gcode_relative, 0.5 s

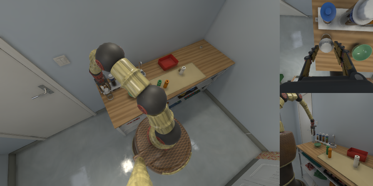R 638 204 188, 1 0 -100, 9 -100 0, 60. Base. Camera 38 164 1054, 41 -23 -88, -48 -88 1

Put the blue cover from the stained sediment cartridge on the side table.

G91 G1 X31.2 Y-1.0 Z46.7 A0.0 B-0.2 C-0.8 S66.8
